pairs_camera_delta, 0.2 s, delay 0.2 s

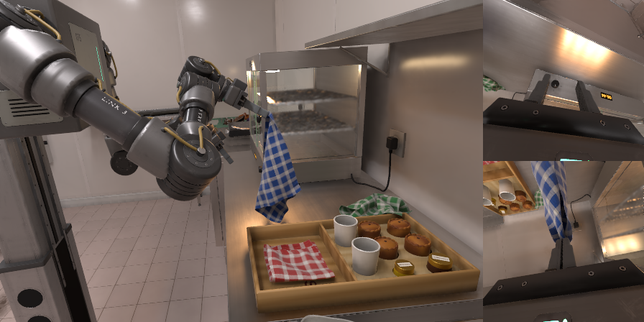R 60 -134 818, 86 42 28, -17 -28 94, 2. L -51 -10 1171, 58 73 36, -23 -28 93, 50. Base. Camera 456, -7 -95 -30

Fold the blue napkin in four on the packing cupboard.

R: position x=+0 y=+0 z=+0 grip=+1 | L: position x=+0 y=+0 z=+0 | base forward=+0 left=+0 turn_left=+0.0
